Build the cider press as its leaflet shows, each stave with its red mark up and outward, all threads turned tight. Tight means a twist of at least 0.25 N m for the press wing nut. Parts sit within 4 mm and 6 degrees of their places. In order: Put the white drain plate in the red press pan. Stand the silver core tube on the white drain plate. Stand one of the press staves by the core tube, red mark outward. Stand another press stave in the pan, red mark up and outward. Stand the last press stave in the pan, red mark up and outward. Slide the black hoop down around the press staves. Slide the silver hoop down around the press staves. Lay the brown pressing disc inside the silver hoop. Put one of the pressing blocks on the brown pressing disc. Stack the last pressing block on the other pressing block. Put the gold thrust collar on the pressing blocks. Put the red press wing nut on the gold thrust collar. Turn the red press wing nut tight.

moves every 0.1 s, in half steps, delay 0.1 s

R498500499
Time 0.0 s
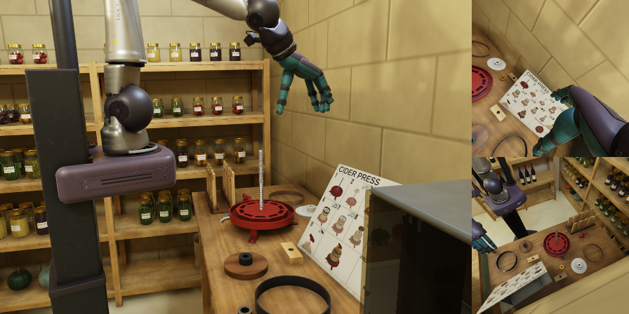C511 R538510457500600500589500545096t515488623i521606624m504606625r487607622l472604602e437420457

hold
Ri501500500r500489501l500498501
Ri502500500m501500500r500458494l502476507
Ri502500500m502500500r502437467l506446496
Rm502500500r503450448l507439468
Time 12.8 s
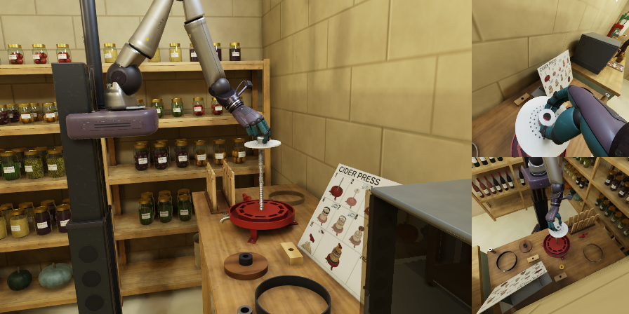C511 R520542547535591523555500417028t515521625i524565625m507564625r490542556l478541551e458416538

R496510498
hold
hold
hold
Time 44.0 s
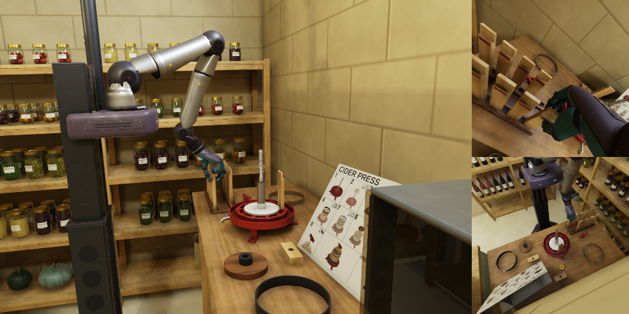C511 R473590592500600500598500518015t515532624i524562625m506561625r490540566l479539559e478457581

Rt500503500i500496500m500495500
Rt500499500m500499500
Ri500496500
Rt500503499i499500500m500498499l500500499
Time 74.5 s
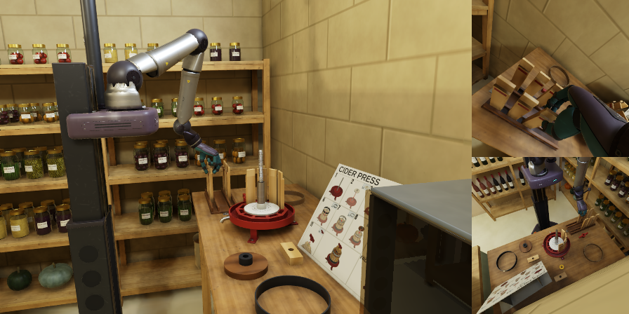C511 R468589620500600500598500519017t515531624i524564626m507563625r491540566l479539559e461453600

Ri500495500
Rt500504500i500495500m500495500
Rt500501500i499499500m500499500
Rt500503499i499499499m500499499r500500498l500500498
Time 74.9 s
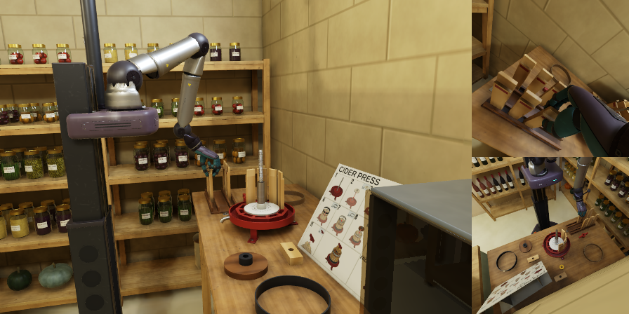C511 R468590620500600500598500519012t515533625i524559626m507559626r491540566l479539560e461454600

R498496498
R498474498r499500497l500500498
R498448498l500501498
R498426496
R500418492500502500500
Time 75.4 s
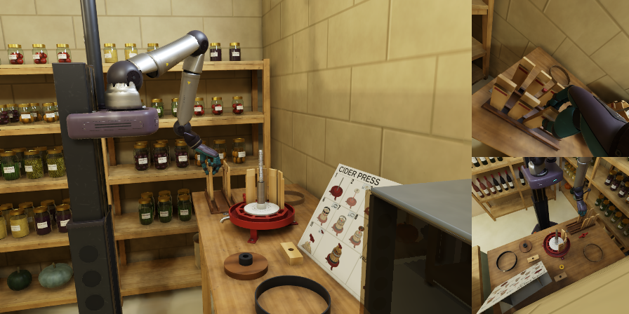C511 R468583620500600500598500519012t515533624i524560625m507560625r490540563l478540557e459447598

R513420466500510500500
R528424437500518500500
R545436401500528500500
R553448379500534500500
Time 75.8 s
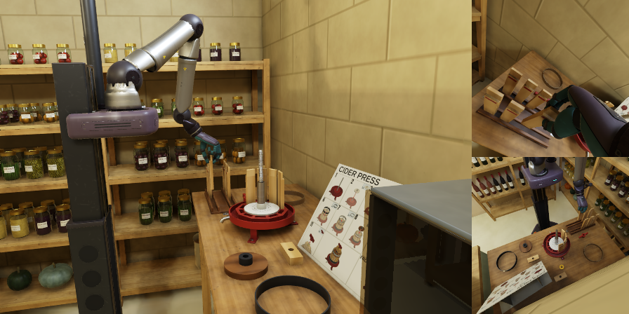C511 R472570611500600500599500510012t515533624i524560625m507560625r490540563l478540557e457433588

R558460368500538500500
R560468366500538500500
R562474364500540500500
R562478364498540500500
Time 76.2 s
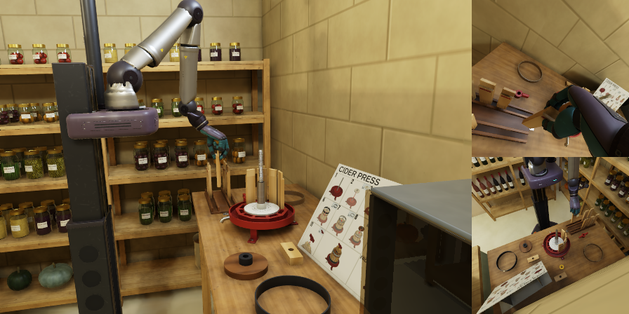C511 R483564588500600501599500487012t515533624i523560625m507560625r490540563l478540557e460426575

R562484362498540500500
R560492366498538500500
R553508379500534498500
R549524399500528498500
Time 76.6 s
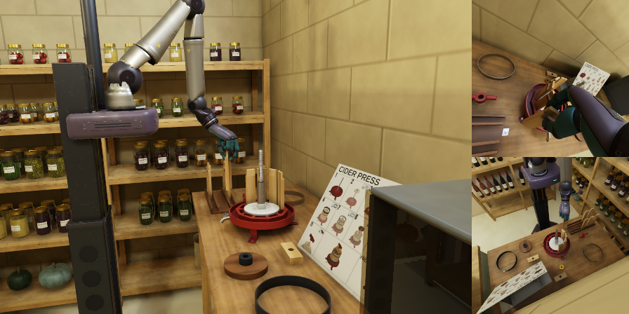C511 R492563568500600500594500467012t515533624i523560625m507560625r490540563l478540557e463424564

R546534427500518500500
R547534451
R537532473
R520528487
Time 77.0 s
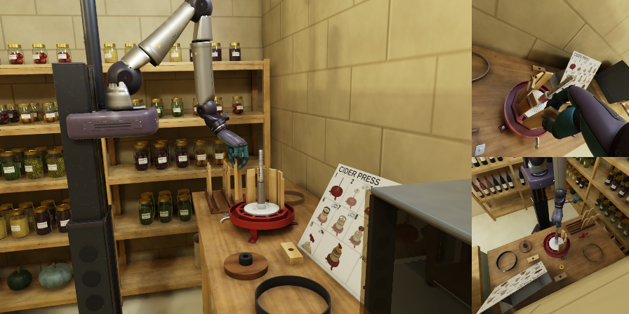C511 R501568556500600500590500457012t515533624i523560625m507560625r490540563l478540557e471430559

R506520494
hold
R498502500500500498500
hold
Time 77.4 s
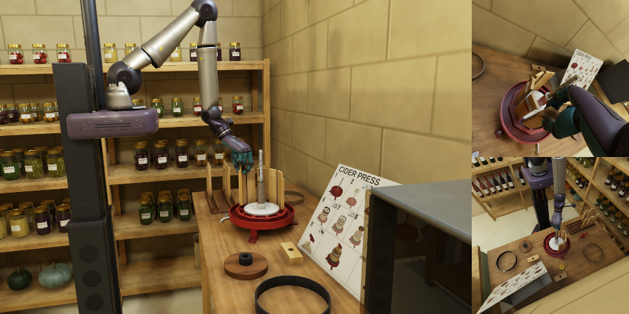C511 R503572555500600500590500457012t515533624i523560625m507560625r490540563l478540557e473432559

hold
R500500498
R500502498500498502500
R500506498
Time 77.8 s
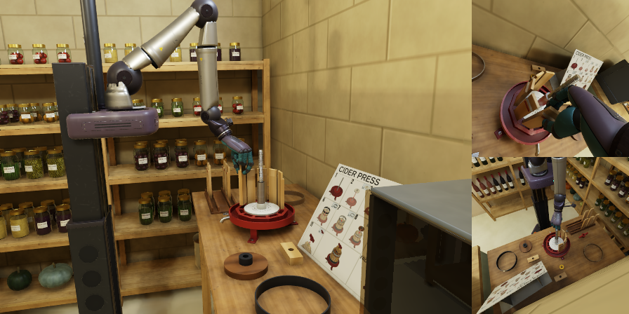C511 R503572555500600500590500457012t515533624i523560625m507560625r490540563l478540557e473433559

R498510498
R498512498
R498514498
R498518498
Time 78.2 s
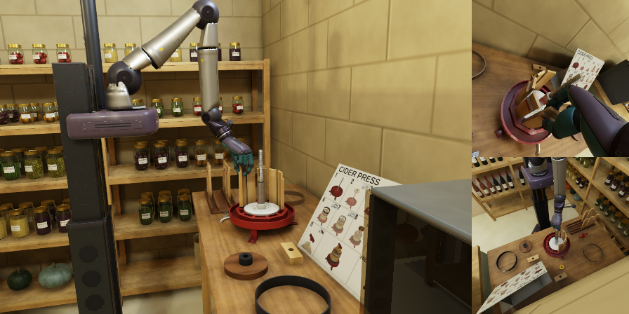C511 R503574555499600500591500458012t515533624i523560625m507560625r490540563l478540557e475435559

R498522498
R496518498
hold
R498502498
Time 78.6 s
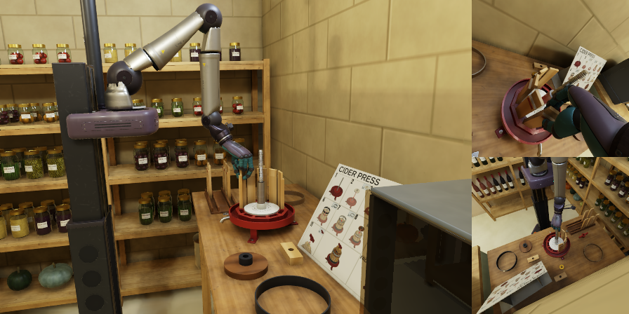C511 R503577555499600500591500458012t515533624i523560625m507560625r490540563l478540557e477438559

hold
hold
R498506498
R498512498
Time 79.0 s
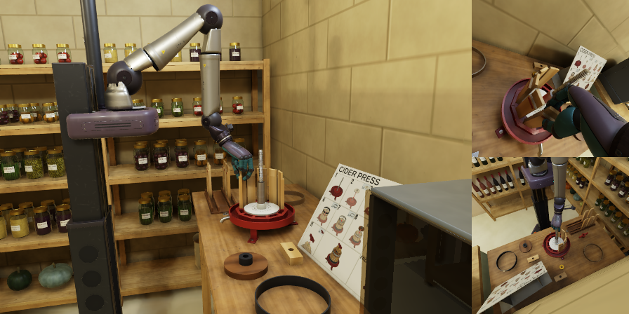C511 R503578555500600500591500458012t515533624i523560625m507560625r490540563l478540557e477438559

R498514498e512516494
R500510498i500499500
Rt500501500i500499500m500499500
R498502498t500499500i500501500m500501500
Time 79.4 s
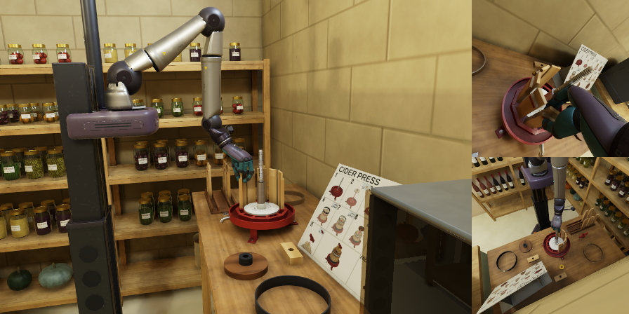C511 R503580555500600500591500458012t515533625i524560625m507560625r490540563l478540557e479441559

Rt500497500i500503500m500503500
Rt500495500i500506500m500506500
Rt500495500m500506500r500500501l500500501
Rt500497500r500500502
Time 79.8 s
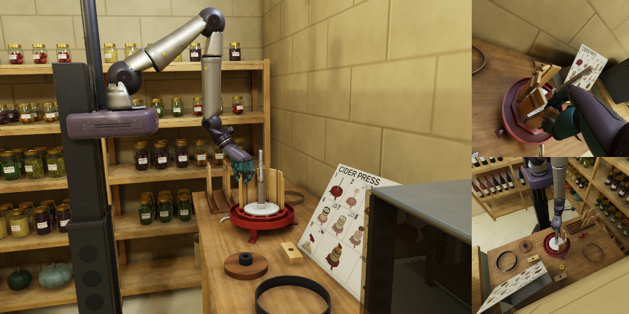C511 R503580555500600500591500458023t515528625i524565625m507566625r490540563l478540557e479441559

Rl500500502
R498494498r500500502
R498474498
R498448500i500501500l501499501
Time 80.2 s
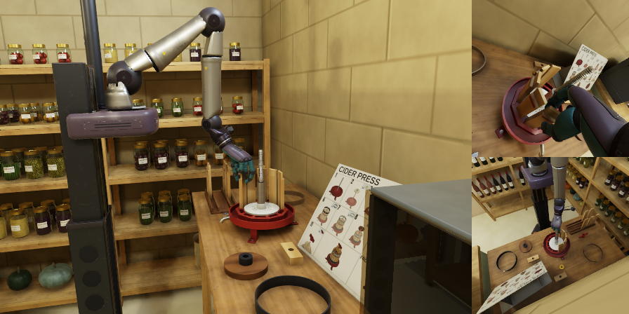C511 R503578555499600500591500458024t515527625i524566625m507567625r490540566l478540559e478440558

R496426502
R494418512500494500500
R487432550500478500500
R477456591500460500500
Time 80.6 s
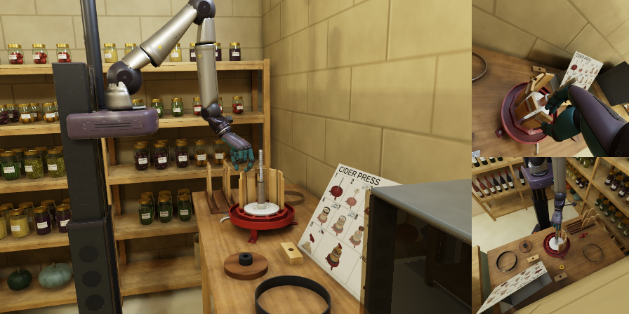C511 R502565560500600500594500465025t515527625i524567625m507567625r490540566l479539560e468427559

R470480623500450500500
R468496635500450500500
R466504637500454500500
R466510637502458500500
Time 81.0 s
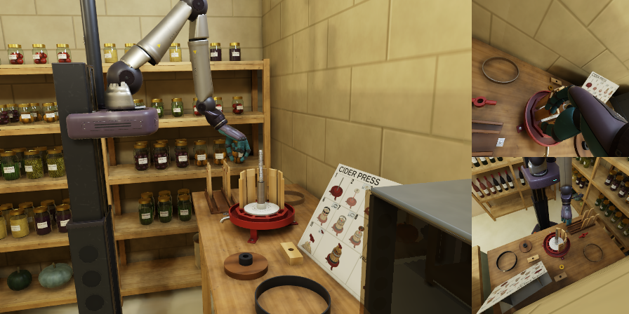C511 R497564580500600499600500490025t515527625i524567625m507567625r490540566l479539560e463426568

R466514637502462500500e490522560
R466520635502468500500e490528562
R466526635502474500500e488536570
R468530631502480498500e486542574
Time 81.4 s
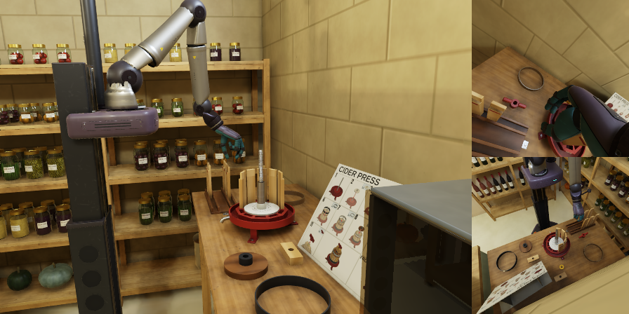C511 R492568604500600500599500511025t515527625i524567625m507567625r490540566l479539560e461430579

R471540617500484498500
R475546595500490500500
R482546560
R491538528502498500500
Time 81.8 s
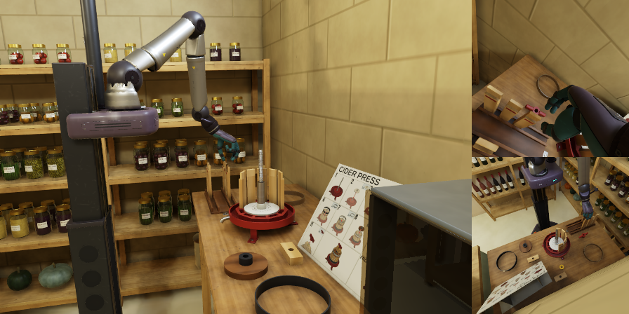C511 R487576623500600499598500518025t515527625i524567625m507567625r490540566l479539560e460439591

R496524506
hold
hold
hold
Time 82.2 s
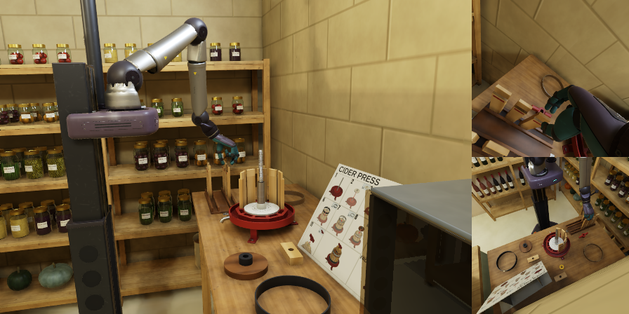C511 R487578624500600500598500518025t515527625i524567625m507567625r490540566l479539560e461442592

R500516496
R500534494t500501500i500498500m499499500
R500550494t500504499r500500499l500500499
R498552496t500503500i500496500m500496500r501500500l501500500
R498546498t500503500i500499500m500499500r500500499l500500499
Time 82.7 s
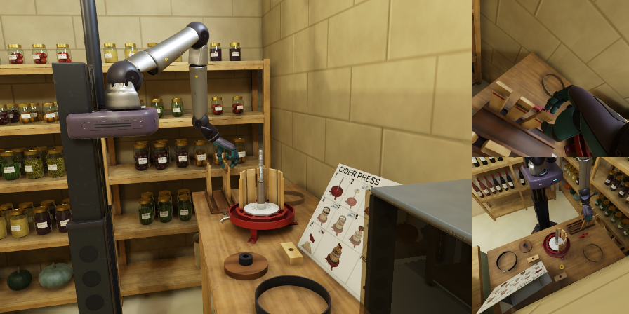C511 R488585623500600500598500518021t515529624i524565625m506566625r490540565l479539559e464449595

R498534498t500503500i500495500m500496500r500500501l500500501
R498520498t500504500i500495500m500495500
Rt500504500i500494500
Rt500504500i500494500m500495500
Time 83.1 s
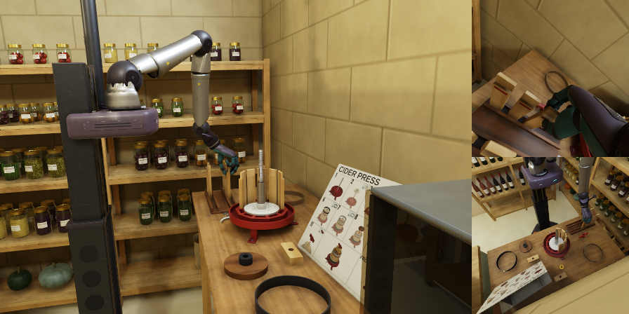C511 R487590623500600500598500518013t515533624i524560626m506561625r490540566l478539560e465453596

Rt500501500i500498500m500499500
Rt500503499i499498499m500499499r500500499l501500499
R498494498r500500497l501500498
R498474498l500500497
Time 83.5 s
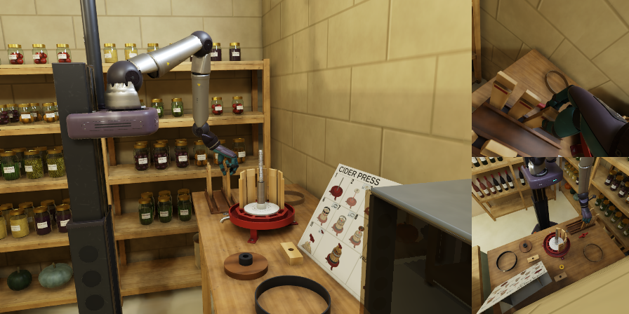C511 R487591623500600500598500518012t515532625i524559626m506559625r490540566l479539559e465453596

R498448498
R498426498
R500416492502500502500
R505418462506500510500
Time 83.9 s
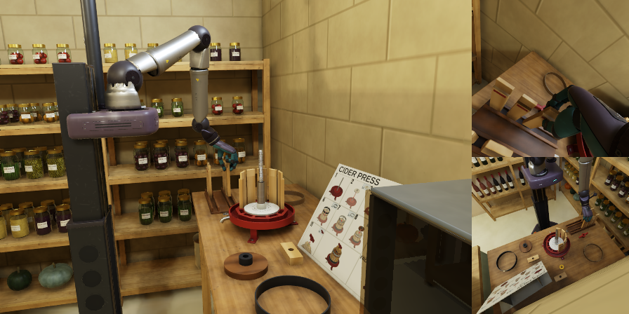C511 R487582623500600500598500518012t515533625i523559626m506560625r490540563l478539557e461443593

R510424426513500520500
R515436388519502529500
R516448364521502531500e551442321
R514460350517502526500e545460309
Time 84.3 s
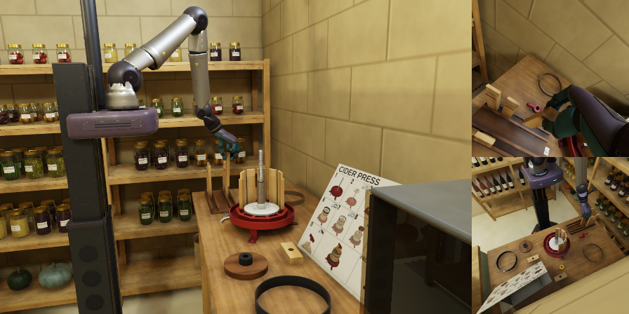C511 R489569611488599508598510518012t515533625i523559626m506560625r490540563l478539557e466430571

R512468348513502520500
R512474348510502512500
R512478350
R512480348498500496500
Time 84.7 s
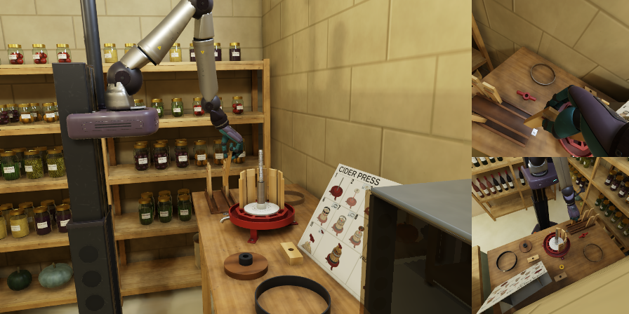C511 R491564585478596516596519518012t515533625i523559626m506559625r490540563l478539557e469425539

R510484348492498488500
R508490350485498480500
R506500356481498473500
R506516374479498469500
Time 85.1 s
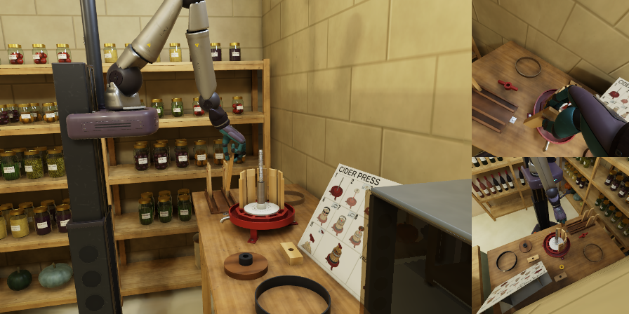C511 R494562556487599509598511518012t515533625i523559626m506559625r490540563l478539557e464423520

R509532400481498471500
R524538443487498482500e533548465
R541536479
R538532499
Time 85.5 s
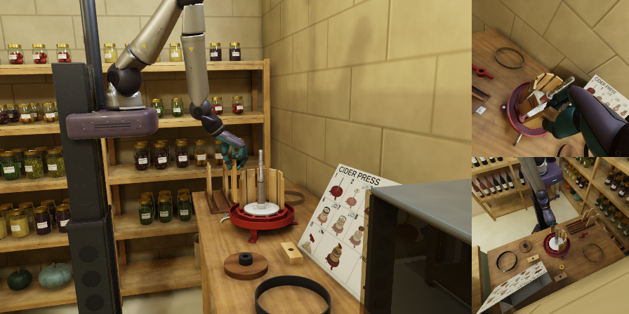C511 R497567543500600501598500519012t515533625i523559626m506560625r490540563l478539557e468431513

R522530505
R506520502
hold
R498500498500502498500
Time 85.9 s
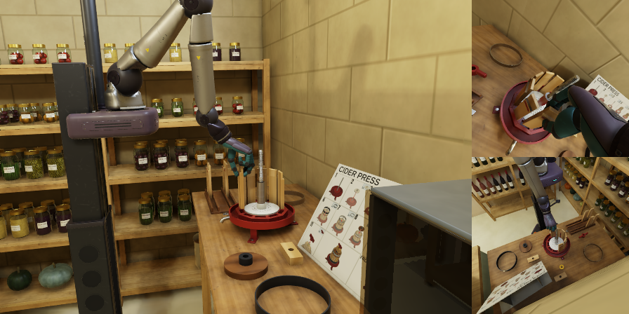C511 R501572543500600500598500519012t515533625i523559626m506560625r490540563l478539557e472435513

hold
hold
hold
hold
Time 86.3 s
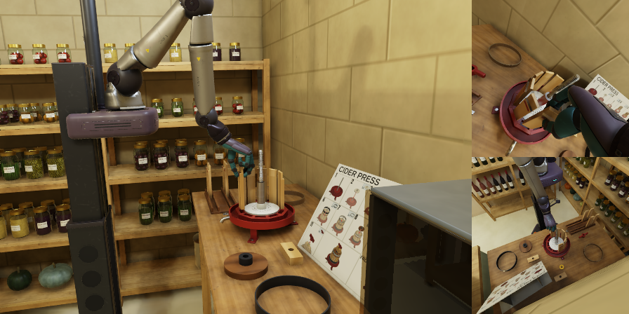C511 R501572543500600500598500518012t515533625i523559626m506560625r490540563l478539557e472435513

hold
R498498502
hold
hold
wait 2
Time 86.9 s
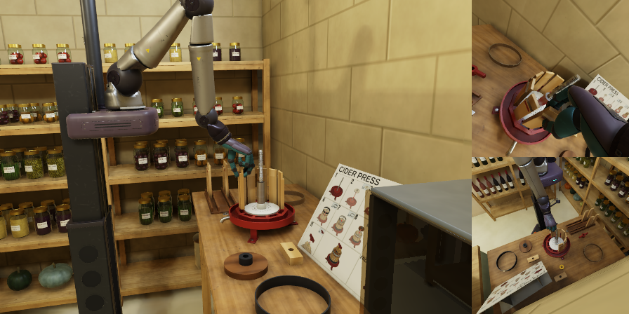C511 R501571543500600500598500518012t515533625i523559626m506560625r490540563l478539557e472435513

R500502500502500502500
R500504500502502502500
R500508498502502502500
R498510498
R498512500
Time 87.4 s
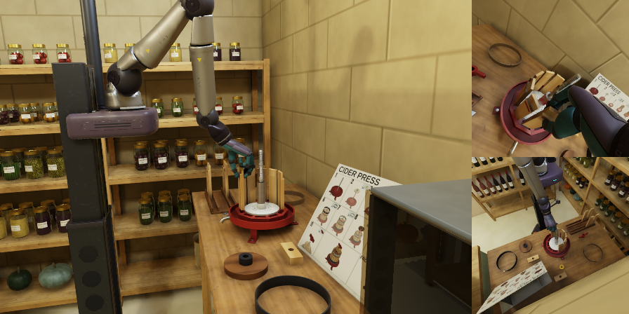C511 R501573543499600501598501517012t515533625i523559626m506560625r490540563l478539557e473436512

R498514500
R498518500
R496522500
R498518500
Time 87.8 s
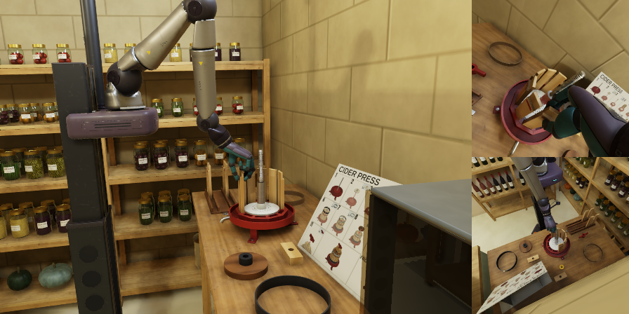C511 R501576543499600501598501517012t515533625i523559626m506560625r490540563l478539557e475440512

hold
R498502500
hold
hold
R498506500
